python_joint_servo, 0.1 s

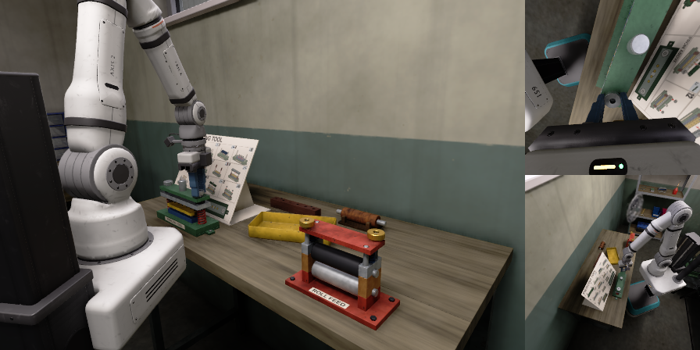R joints 13 8 142 0 30 -95, 364 -73 126, 0 0 -100, 99 -15 0, 28. Torso joints 540. Base. Camera -494 -453 402, 95 20 -25, 20 -98 -5
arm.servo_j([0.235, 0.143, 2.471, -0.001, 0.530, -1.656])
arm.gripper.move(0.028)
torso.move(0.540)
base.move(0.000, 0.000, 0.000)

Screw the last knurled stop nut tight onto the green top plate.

arm.servo_j([0.237, 0.143, 2.476, 0.001, 0.525, -1.197])
arm.gripper.move(0.000)
